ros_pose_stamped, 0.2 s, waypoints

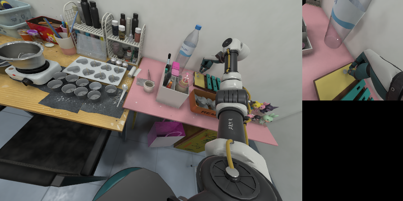R 458 -777 73, 0 0 -100, 96 -27 0, 0, tips 15 37 125, 17 51 126, 6 43 73, -10 40 65, -21 39 58. Base. Head -38 36. Camera 229 -59 430, 39 -49 -78, -57 -79 21
pose: {position: {x: 0.4575, y: -0.7772, z: 0.0732}, orientation: {x: -0.796, y: -0.605, z: 0.000, w: 0.001}}
gripper: {position: 0.0000}
thumb: {thumb_x: 0.0151, thumb_y: 0.0368, thumb_z: 0.1248}
index: {index_x: 0.0166, index_y: 0.0511, index_z: 0.1255}
middle: {middle_x: 0.0063, middle_y: 0.0432, middle_z: 0.0726}
ring: {ring_x: -0.0095, ring_y: 0.0402, ring_z: 0.0646}
little: {little_x: -0.0211, little_y: 0.0393, little_z: 0.0583}
base: {forward: 0.0000, left: 0.0000, turn_left: 0.000}
head: {pan: -0.661, tilt: 0.628}

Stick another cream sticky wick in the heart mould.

pose: {position: {x: 0.4580, y: -0.7776, z: 0.0790}, orientation: {x: -0.796, y: -0.605, z: 0.000, w: 0.001}}
thumb: {thumb_x: 0.0154, thumb_y: 0.0396, thumb_z: 0.1240}
index: {index_x: 0.0167, index_y: 0.0483, index_z: 0.1249}
middle: {middle_x: 0.0063, middle_y: 0.0432, middle_z: 0.0704}
ring: {ring_x: -0.0095, ring_y: 0.0402, ring_z: 0.0634}
little: {little_x: -0.0210, little_y: 0.0393, little_z: 0.0573}
base: {forward: 0.0000, left: -0.0001, turn_left: 0.000}
